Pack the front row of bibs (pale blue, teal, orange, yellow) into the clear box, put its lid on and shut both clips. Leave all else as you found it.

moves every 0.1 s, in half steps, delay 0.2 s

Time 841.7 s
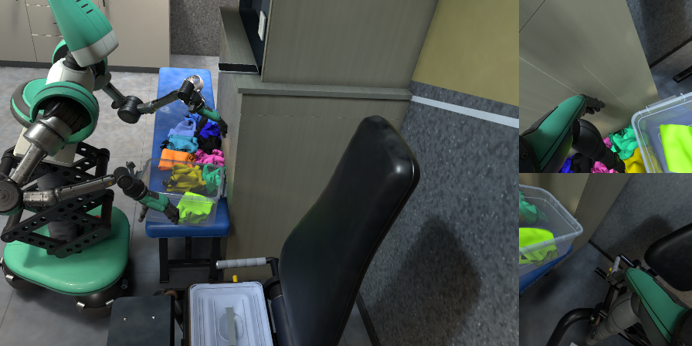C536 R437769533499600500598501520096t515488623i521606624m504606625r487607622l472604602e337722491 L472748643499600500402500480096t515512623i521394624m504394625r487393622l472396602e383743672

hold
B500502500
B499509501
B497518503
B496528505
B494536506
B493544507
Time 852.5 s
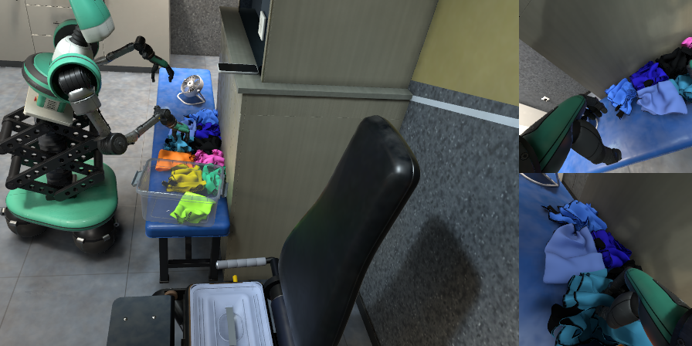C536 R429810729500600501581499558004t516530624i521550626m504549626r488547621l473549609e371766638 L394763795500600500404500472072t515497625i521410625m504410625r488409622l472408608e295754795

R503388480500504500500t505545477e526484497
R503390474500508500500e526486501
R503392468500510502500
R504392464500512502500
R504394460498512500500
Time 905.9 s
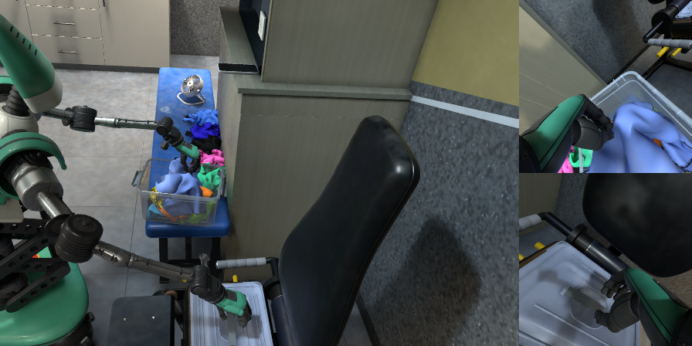C536 R507788452500600500599500514032t515523624i521570625m504570626r488571622l473573609e406709445 L455782613500600500400500503000t515464625i521450625m505450626r487452622l473451609e348735626

L512584501
L508564500
L504534500
hold
hold
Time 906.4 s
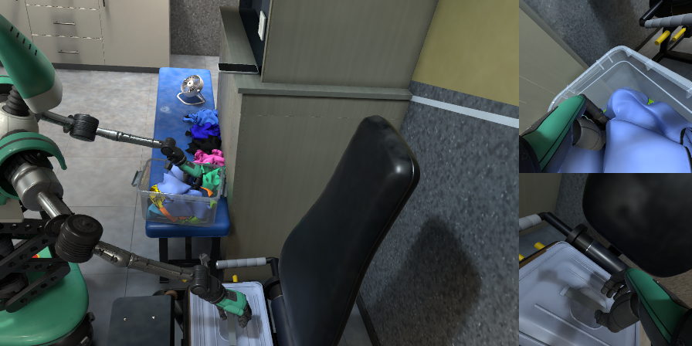C536 R507788452500600500599500514032t515523624i521570625m504570626r488571622l473573609e406709445 L458801613500600500400500504000t515464625i521450625m505450626r487452622l473451609e351738618

hold
hold
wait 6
R500516498 L500492500t506458477i497523488m500512493r500500499l499499500
R500532498498500502500 L500486500t503475489i499507496m499499498r499488502l496490502
R500538498 L502482500t500509500i500479502m498480501r498470502l496471503
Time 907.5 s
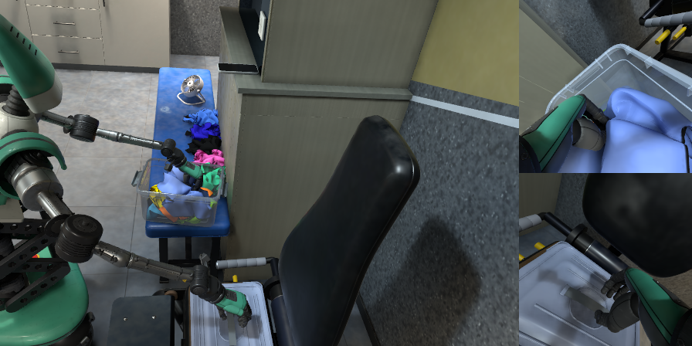C536 R507789452500600500599500514032t515523624i521570625m504570626r488571622l473573609e406709445 L458801613500600500400500503000t515464625i521450625m506450626r487452622l473451609e351738618

R500530498 L500480500t500532500i500460501m498467500r499464500l500462499
R500526500 L500468500t500541500i499466499m499465498r501471497l502472497
R500526500 L500452498t500527499i499479497m500478498l504485496e497488522
R500526500 L500434498t500509499i500493498r501493499
R500524498 L498424500l501494498
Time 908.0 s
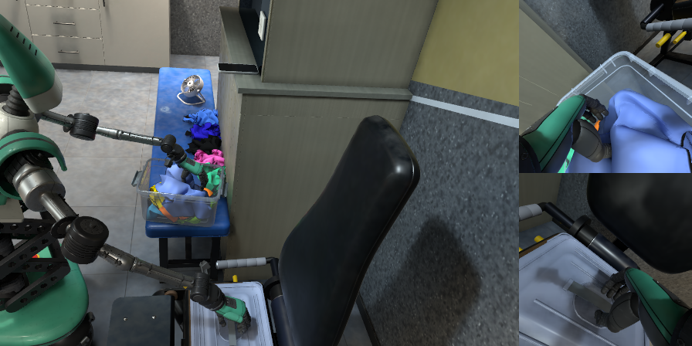C536 R508798452499600500599501514032t515523624i521570625m504570626r488571622l473573609e408714449 L458794613500600500400500503069t515496624i521412625m504411625r487412622l471413610e350737621

L500414500
R498504500 L498418500
L500430498
Rm500501500 L500446498
L500468500
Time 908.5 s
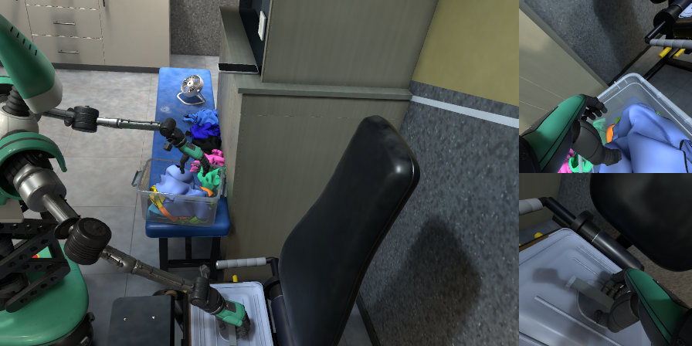C536 R508801452500600499599500514031t515523624i521570625m504569625r488571622l473573609e409716450 L458774613500600500400500503072t515497624i521409625m504409625r487409622l472407608e350732626

Rm500502500
hold
hold
Rt500504500i500495500m500496500r500495500l500495500 L480496511500504500500
L459490524500506500500
Rt500504500i500495500m500496500r500495500l500495500 L434488541500510498500
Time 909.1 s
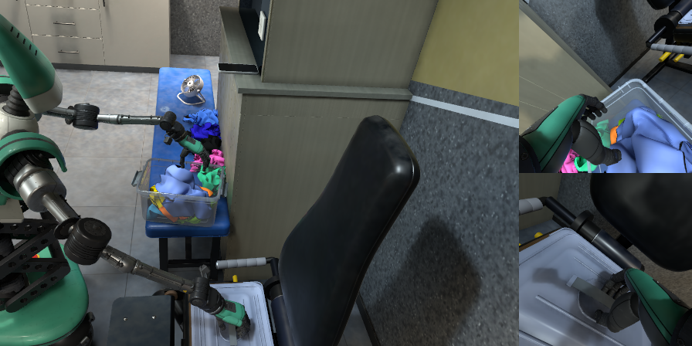C536 R508801452500600499599501514031t515524624i521570625m504570625r488571622l473573609e409716450 L458770613500600500400500503072t515497624i521409625m504409625r487409622l472407608e350731628

Rt500504500i500495500m500495500r500495500l500495500 L416484552500514498500e423518568
Ri500495500r500495500l500495500 L407484558500516498500e413514570
Rt500503500i500495500m500495500r500495500l500494500 L403482560498518498500
Rt500503500i500495500m500495500r500495500l500494500 L403486560498518498500
Rt500504500i500495500m500495500r500499500l500494500 L405488560500518498500
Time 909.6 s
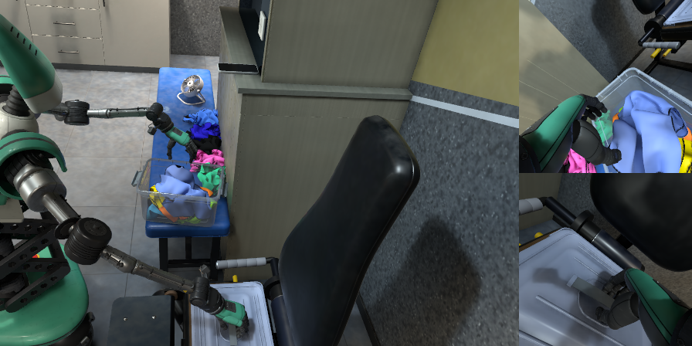C536 R507801452499600499599501514017t515530624i521561625m504563625r488562622l472564609e409716450 L439766625502600500401502514072t515497624i521409625m504409625r487409622l472407608e330735644

Rt500504500i500495500m500495500r500501500 L405496562500518498500
Rt500504500i500494500m500495500l501500500 L405506564498518498500
Rt500499500i500499499m500495500 L407518564498516500500
Rm500495500 L411528564498516500500
Rt500505499i500495499m500500499r500499500l500499500 L415538564500516498500
